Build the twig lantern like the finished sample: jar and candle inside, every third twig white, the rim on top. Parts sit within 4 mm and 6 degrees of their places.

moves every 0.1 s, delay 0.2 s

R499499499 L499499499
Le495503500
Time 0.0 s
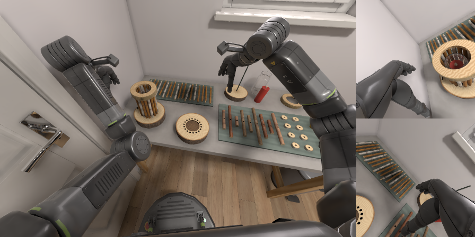C551 R550579363500600500492500600096t515488623i521606624m504606625r487607622l472604602e607566295 L430586356500600500508500400096t515512623i521394624m504394625r487393622l472396602e462594292 E496547

Le486506499
Le481509498
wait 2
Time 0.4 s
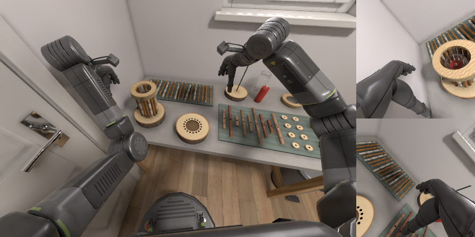C551 R549579363500600500492500600096t515488623i521606624m504606625r487607622l472604602e607566295 L430586356500600500508500400096t515512623i521394624m504394625r487393622l472396602e458596291 E496547

hold
hold
B499496503
B498486511
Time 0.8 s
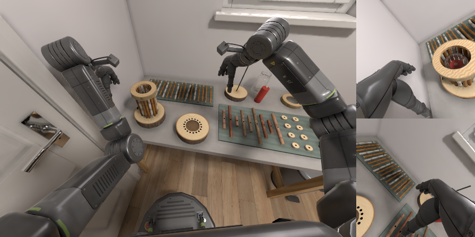C551 R550579363500600500492500600096t515488623i521606624m504606625r487607622l472604602e607566295 L430586356500600500508500400096t515512623i521394624m504394625r487393622l472396602e457596291 E496547

B497472522
B495460532
B494451539
B494446542
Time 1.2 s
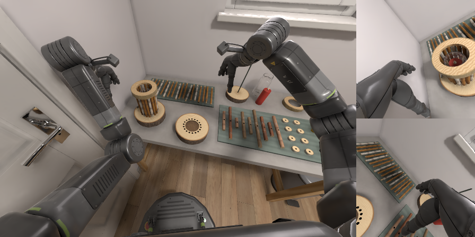C551 R550579363500600500492500600096t515488623i521606624m504606625r487607622l472604602e609566295 L431586356500600500508500400096t515512623i521394624m504394625r487393622l472396602e459596291 E496547

B494446541
B495452538
B496460532
B497472523
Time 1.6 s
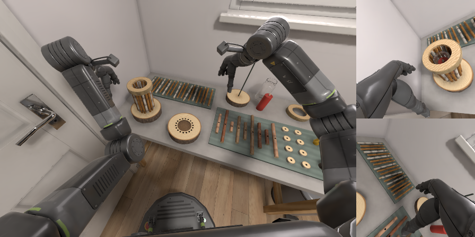C551 R549579363499600500492500600096t515488623i521606624m504606625r487607622l472604602e606566296 L430586356500600500508500400096t515512623i521394624m504394625r487393622l472396602e455596292 E496547

B498485512
hold
hold
hold
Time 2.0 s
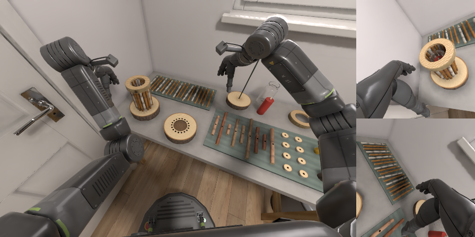C551 R548579363500600500492500600096t515488623i521606624m504606625r487607622l472604602e605566296 L429586356500600500508500400096t515512623i521394624m504394625r487393622l472396602e455596291 E496547

hold
hold
hold
hold
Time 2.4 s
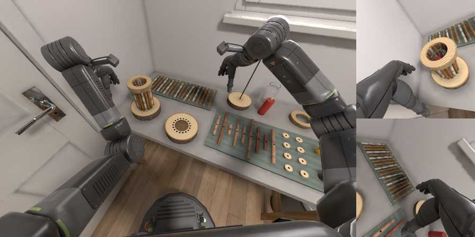C551 R550579363500600500492500600096t515488623i521606624m504606625r487607622l472604602e607566295 L431586356500600500508500400096t515512623i521394624m504394625r487393622l472396602e457596291 E496547

hold
hold
hold
L496501498500501502500
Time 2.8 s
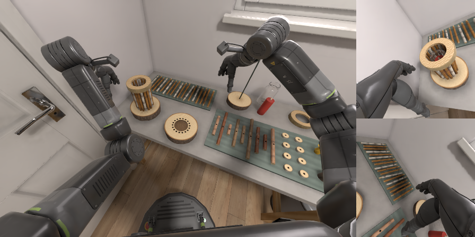C551 R550579363500600500492500600096t515488623i521606624m504606625r487607622l472604602e607566295 L430586356500600500508500400096t515512623i521394624m504394625r487393622l472396602e457596291 E496547

L492506496501504505500e489510495
L486511494501506508500e481517490
L482516491501509511500e474522486
L481520489501513515500e468526480
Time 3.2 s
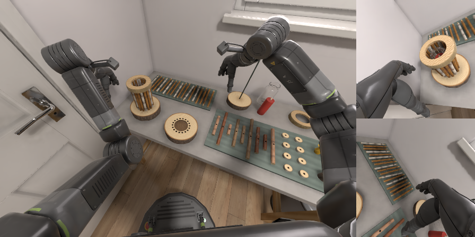C551 R550579363500600500492500600096t515488623i521606624m504606625r487607622l472604602e607566295 L427588355494600501504501400096t515512623i521394624m504394625r487393622l472396602e453600289 E496547

L482526485500517518500e461531474
L484530482498521520500e456531467
L488536477496525521500e452529460
R500498499 L493541471493530522500e448526453
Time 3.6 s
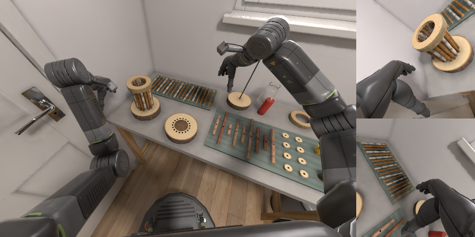C551 R550579363500600500492500600096t515488623i521606624m504606625r487607622l472604602e607566295 L420598350471596504481499402096t515512623i521394624m504394625r487393622l472396602e438611279 E496547

L500548464490534522500e446522447
L506553457487537520500e446515443
L511557449484539517500e447506441
L514558440481540514500e449498442
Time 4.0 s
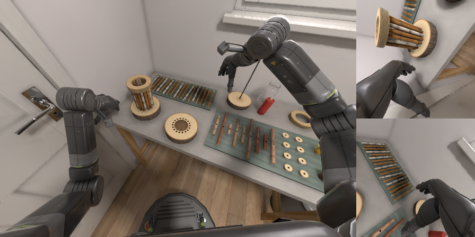C551 R550579363500600500492500600096t515488623i521606624m504606625r487607622l472604602e607566295 L419616337447584512444476421096t515512623i521394624m504394625r487393622l472396602e418620259 E496547

L516557432479539510500e453491445
L516554425477537506500e457485449
L515548421476534503500e462480454
L512538422477530500500e467478462
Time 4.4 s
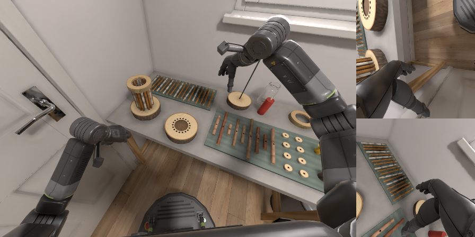C551 R550579363500600500492500600096t515488623i521606624m504606625r487607622l472604602e607566295 L424636315442579520421451463096t515512623i521394624m504394625r487393622l472396602e403619242 E496547

L510530427478526498500e472478469
L507521437481521497500e478480477
L505514449485516497500e483483483
L503508464489510498500e489488489
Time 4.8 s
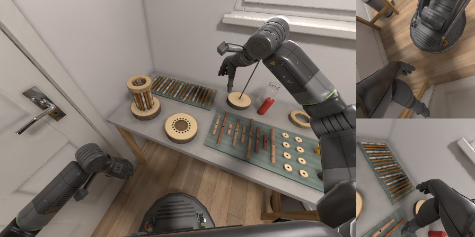C551 R550579363500600500492500600096t515488623i521606624m504606625r487607622l472604602e607566296 L430653282450585517417448518096t515512623i521394624m504394625r487393622l472396602e387609223 E496547

L502504480494505499500e494494494
hold
L500500499
hold
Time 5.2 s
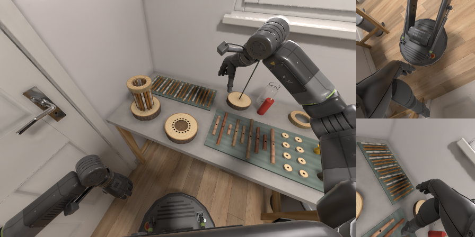C551 R550579363500600500492500600096t515488623i521606624m504606625r487607622l472604602e607566296 L431655272454588513418452531096t515512623i521394624m504394625r487393622l472396602e384606220 E496547

hold
hold
L500499500
hold
L500498500
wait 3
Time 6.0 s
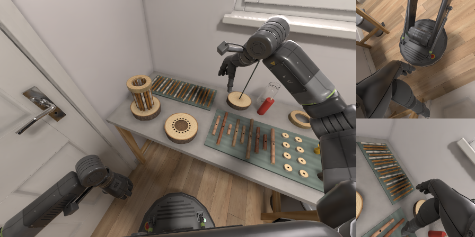C551 R550579363500600500492500600096t515488623i521606624m504606625r487607622l472604602e607566296 L431655272453588513418452531096t515512623i521394624m504394625r487393622l472396602e384606220 E496547

R500501500 L500501500
R500507500e504500500 L500506499e492498507
R500516500e507505501 L500515499499500500500e485499513
R500525501499500500500e508512502 L500523499e483504516
R500529501e507518502 L500527500e487509514
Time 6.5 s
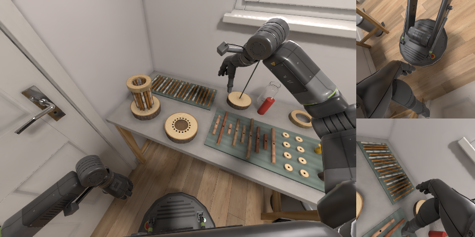C552 R550579362500600500492500600096t515488623i521606624m504606625r487607622l472604602e609564295 L431655271453587512418452531096t515512623i521394624m504394625r487393622l472396602e381602222 E496547

R500528500e506520503 L500527500e489511511
R500524499e505521503 L500524500e490512511
R500520499e504520504 L500521500e491512511
R500517499e504518505 L500518500e491511511
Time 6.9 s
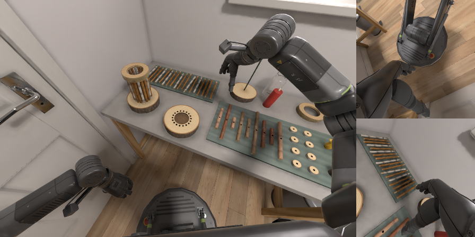C554 R550580358500600499492501600096t515488623i521606624m504606625r487607622l472604602e611560290 L431655266453588512418452531096t515512623i521394624m504394625r487393622l472396602e378596221 E496547

R500509499501500500500e503515506 L500512500e490509511
R500501498 L500503500501500499500e493502508
R500497498 L500499500e496498504
hold
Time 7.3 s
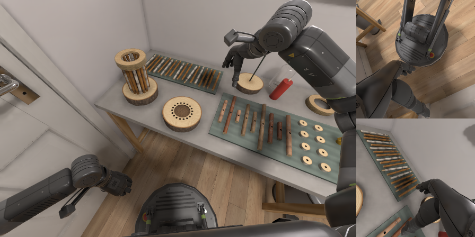C557 R551576352500600500492500600096t515488623i521606624m504606625r487607622l472604602e613557287 L432652260453588512418452531096t515512623i521394624m504394625r487393622l472396602e375590219 E496547

hold
hold
hold
B507497502
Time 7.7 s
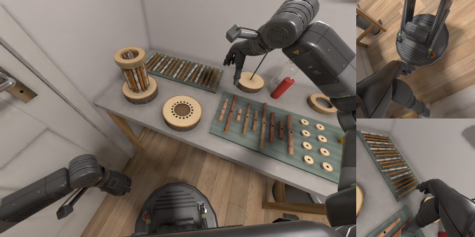C557 R551575352500600500492500600096t515488623i521606624m504606625r487607622l472604602e613558287 L432651260454588513418452531096t515512623i521394624m504394625r487393622l472396602e373589220 E496547

B520490505
B533483509
L502500504499500501500 B540479511
B540479511
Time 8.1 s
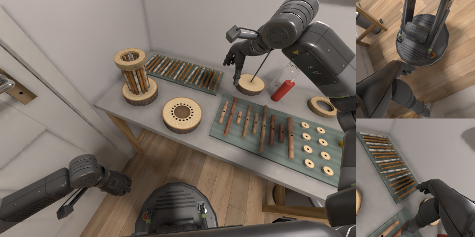C556 R551574352500600501492499600096t515488623i521606624m504606625r487607622l472604602e614558289 L432651261454588513418452531096t515512623i521394624m504394625r487393622l472396602e374589222 E496548

B531484508
B515493504
hold
hold
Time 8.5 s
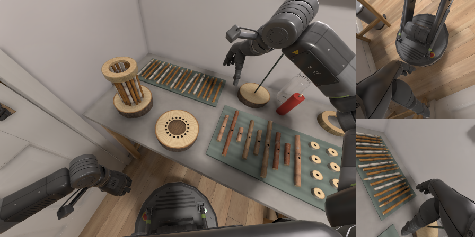C557 R550576351499600499492501600096t515488623i521606624m504606625r487607622l472604602e612557283 L431651259453588512418452531096t515512623i521394624m504394625r487393622l472396602e372589217 E496547

hold
hold
hold
hold
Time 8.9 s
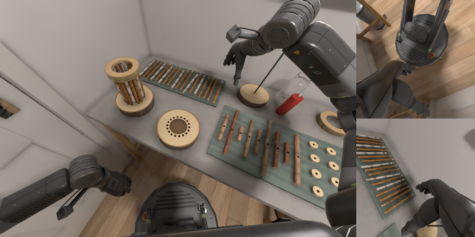C557 R551575352500600500492500600096t515488623i521606624m504606625r487607622l472604602e614558287 L432651260454588513418452531096t515512623i521394624m504394625r487393622l472396602e374589221 E496547

hold
hold
E495496
E474480
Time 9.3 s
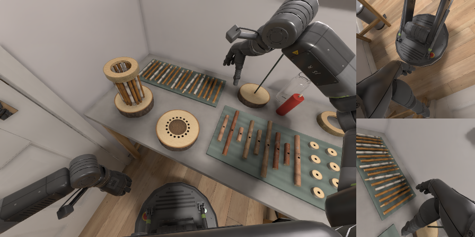C557 R551575352500600500492500600096t515488623i521606624m504606625r487607622l472604602e613558287 L432651260454588512418452531096t515512623i521394624m504394625r487393622l472396602e374589220 E496547

E447458
E427443
E428443
E450461
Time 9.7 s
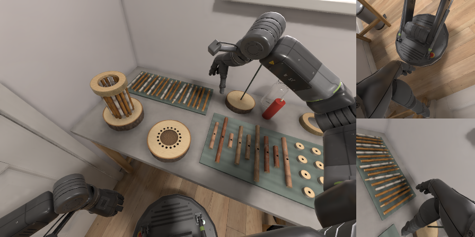C549 R529578356500600500475500597096t515488623i521606624m504606625r487607622l472604602e602561303 L427654246452588504414452517096t515512623i521394624m504394625r487393622l472396602e377592197 E486540

hold
hold
hold
hold
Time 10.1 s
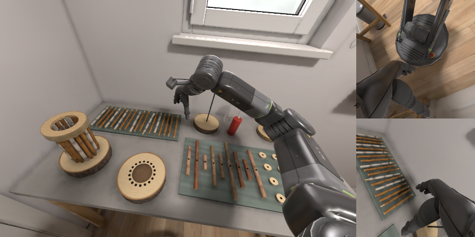C541 R507581358500600500459500591096t515488623i521606624m504606625r487607622l472604602e588564318 L425657232452588496412452502096t515512623i521394624m504394625r487393622l472396602e384595175 E476532

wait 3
Rr500499500
Ri501500500m501500500r500480501l501492504
Ri502500500m502500500r501448487l503463506
Rr502436457l507439486
Ri502500500r502456447l507444457
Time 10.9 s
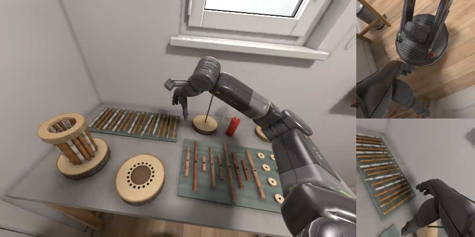C540 R507581358500600500459500591096t515488623i522606624m504606625r487596623l472600605e588564318 L425657232452588496412452502096t515512623i521394624m504394625r487393622l472396602e384595175 E476532

Rr502484459l505471452
Rr501498485l501495470
Rr500500498l500501492
Rr500500498l500500498
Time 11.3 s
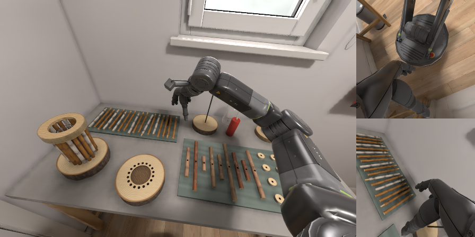C540 R507581358500600500459500591096t515488623i524605624m506606625r490540569l479538562e588564318 L425657232452588496412452502096t515512623i521394624m504394625r487393622l472396602e384595175 E476532

R500499499r500500498
R498500497499500502500r500500498
R496500495497501504500r500500498l500501499
R494501493495502507500e504498498
R492500490494502509500e505497498
